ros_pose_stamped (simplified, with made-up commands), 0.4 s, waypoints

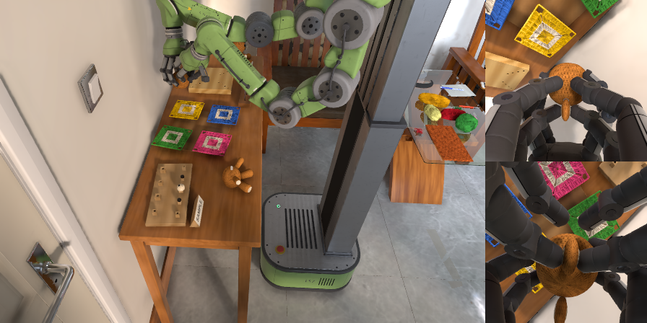R 566 -100 984, -8 30 -95, 68 72 17, 43, tips 19 -29 145, 18 30 145, -18 32 145, -18 -30 145. L 541 -77 1024, 44 -44 -78, 80 58 12, 7, tips 18 12 146, 18 -11 147, -18 -11 147, -18 11 147. Base. Camera 301 984 1643, 2 -72 -70, -100 -5 2
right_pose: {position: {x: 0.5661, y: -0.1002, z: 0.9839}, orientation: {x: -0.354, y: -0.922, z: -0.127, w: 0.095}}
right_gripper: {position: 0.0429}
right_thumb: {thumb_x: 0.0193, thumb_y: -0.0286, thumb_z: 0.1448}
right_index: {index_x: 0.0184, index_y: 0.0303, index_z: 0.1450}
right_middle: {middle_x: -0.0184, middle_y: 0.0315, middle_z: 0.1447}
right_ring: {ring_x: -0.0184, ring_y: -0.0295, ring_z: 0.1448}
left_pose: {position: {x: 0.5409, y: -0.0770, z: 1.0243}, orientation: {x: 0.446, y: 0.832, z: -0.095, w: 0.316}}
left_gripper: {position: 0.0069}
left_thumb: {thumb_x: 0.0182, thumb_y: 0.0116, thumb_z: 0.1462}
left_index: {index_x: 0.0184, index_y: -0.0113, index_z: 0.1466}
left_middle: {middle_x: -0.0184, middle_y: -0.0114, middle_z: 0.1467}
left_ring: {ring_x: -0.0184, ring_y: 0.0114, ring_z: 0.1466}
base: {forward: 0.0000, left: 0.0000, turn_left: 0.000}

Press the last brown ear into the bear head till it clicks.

right_pose: {position: {x: 0.5660, y: -0.1001, z: 0.9841}, orientation: {x: -0.354, y: -0.922, z: -0.127, w: 0.095}}
right_gripper: {position: 0.0280}
right_thumb: {thumb_x: 0.0176, thumb_y: 0.0136, thumb_z: 0.1245}
right_index: {index_x: 0.0194, index_y: -0.0287, index_z: 0.1090}
right_middle: {middle_x: -0.0174, middle_y: -0.0285, middle_z: 0.1017}
right_ring: {ring_x: -0.0174, ring_y: 0.0285, ring_z: 0.1018}
left_pose: {position: {x: 0.5410, y: -0.0780, z: 1.0231}, orientation: {x: 0.446, y: 0.832, z: -0.095, w: 0.316}}
left_gripper: {position: 0.0073}
left_thumb: {thumb_x: 0.0182, thumb_y: 0.0117, thumb_z: 0.1462}
left_index: {index_x: 0.0184, index_y: -0.0116, index_z: 0.1468}
left_middle: {middle_x: -0.0184, middle_y: -0.0082, middle_z: 0.1455}
left_ring: {ring_x: -0.0184, ring_y: 0.0085, ring_z: 0.1452}
base: {forward: 0.0000, left: 0.0001, turn_left: 0.000}
